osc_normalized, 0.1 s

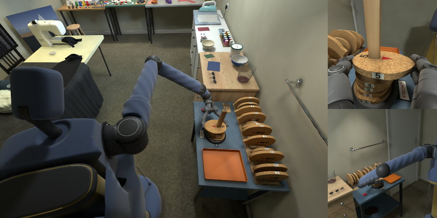R 257 -780 106, -98 13 -17, 14 99 -2, 149, tips 0 -86 178, 15 87 178, -15 83 179. Base. Camera -281 -339 1060, 63 -9 -77, -20 -98 -5

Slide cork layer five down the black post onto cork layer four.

[0.010, -0.001, 0.001, 0.000, 0.000, 0.000, -0.78, 0.000, -0.032, -0.006, 0.000, 0.032, -0.006, 0.000, 0.020, 0.000, 0.000, 0.000, 0.000]
